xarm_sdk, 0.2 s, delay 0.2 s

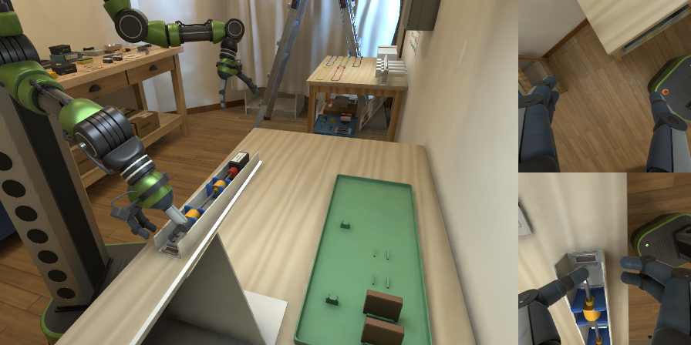R 383 -448 22, 0 0 -100, -90 43 0, 40, tips 0 -29 130, 12 28 130, -12 28 130. L 563 232 104, 29 -9 -95, -84 -49 -21, 126, tips 0 75 145, 12 -74 147, -12 -74 147. Base. Camera 557 -948 454, 5 86 -50, 100 -8 -2
right.set_servo_cartesian([383.1, -448.0, 21.9, 179.9, 0.2, -115.2])
right.set_gripper_position(268)
right.move_thumb(0.0, -29.0, 129.8)
right.move_index(11.5, 27.6, 130.2)
right.move_middle(-11.5, 28.0, 130.3)
left.set_servo_cartesian([562.5, 231.7, 104.1, -167.3, -12.7, -62.6])
left.set_gripper_position(850)
left.move_thumb(0.0, 75.2, 145.4)
left.move_index(11.5, -74.1, 146.5)
left.move_middle(-11.5, -74.1, 146.5)
base.move(0.0, 0.0, 0.0)

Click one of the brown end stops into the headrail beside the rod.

right.set_servo_cartesian([382.3, -448.3, 60.9, 179.9, 0.2, -115.2])
right.set_gripper_position(266)
right.move_thumb(0.0, -29.0, 129.9)
right.move_index(11.5, 27.7, 130.1)
right.move_middle(-11.5, 28.1, 130.2)
left.set_servo_cartesian([562.2, 231.6, 104.3, -167.2, -12.7, -62.6])
base.move(0.1, 0.0, 0.0)
